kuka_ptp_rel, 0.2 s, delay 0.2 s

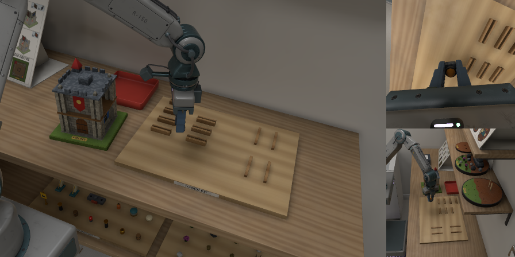R joints -13 37 -51 105 35 54 10, 505 -209 122, 0 -1 -100, 90 44 0, 20. Torso joints 533. Camera -166 -442 685, 75 22 -63, 35 -93 9

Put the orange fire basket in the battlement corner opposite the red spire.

PTP_REL {A1 -8.98, A2 -4.10, A3 -3.35, A4 2.80, A5 -2.58, A6 0.32, A7 9.61}
GRIP(0.0)
